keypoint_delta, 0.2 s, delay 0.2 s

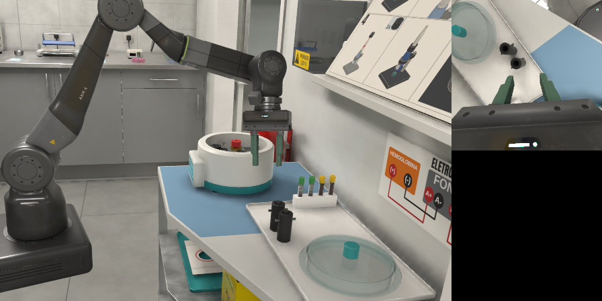R 117 368 1015, 4 95 -31, -94 14 31, 46. Base. Camera 532, 2 32 95, 100 -5 0

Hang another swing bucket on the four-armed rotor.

R551542442482491474475475451
